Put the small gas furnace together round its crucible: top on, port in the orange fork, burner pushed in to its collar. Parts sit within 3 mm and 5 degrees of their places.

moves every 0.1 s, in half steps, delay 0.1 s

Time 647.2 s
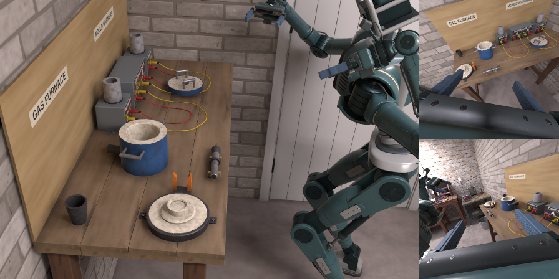C534 R552643672462509408408497538110e628689728 L580631530416551517540537584110e651664484

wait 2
B501503501
B502506502
B503509502
B504512503
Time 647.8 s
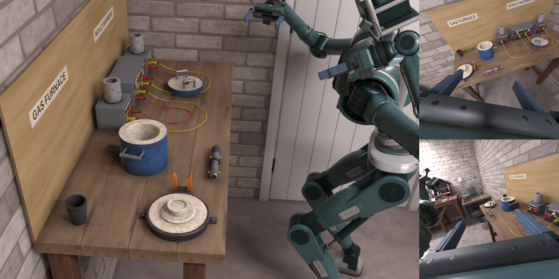C534 R550643670462509408407497538110e627689727 L580631528416551517539537584110e650664483

B506515504
B507518504
B507520505
B508522506
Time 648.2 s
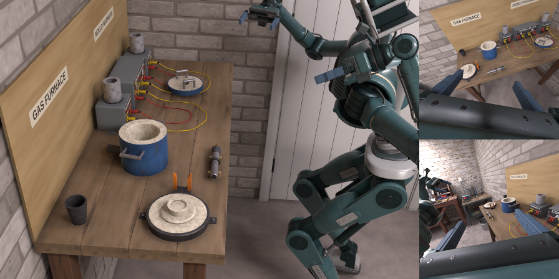C534 R546643664463509407407497537110e622689722 L576631523416551516538537585110e647664478

B509525506
B510527506
B510530507
B511531508
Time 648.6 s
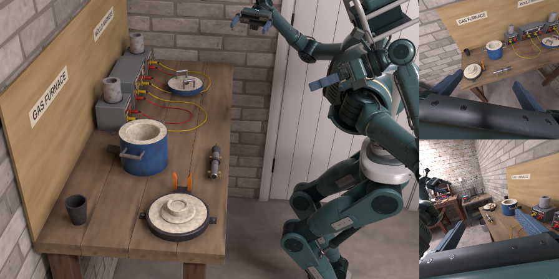C534 R536643652465509407406497535110e612689713 L570631511415551514537537585110e642664469

B512533509
B512535509
B513536509
B513537509
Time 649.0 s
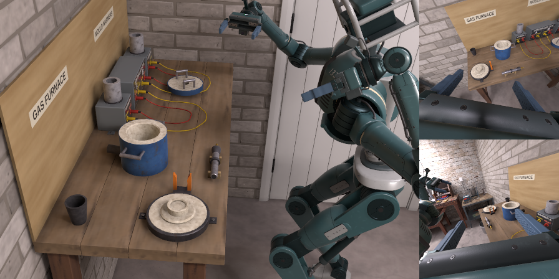C534 R525643637467509406405497532110e600689700 L563631497415551512534537586110e636664457

B513538510
B513539510
B514540510
B515540510
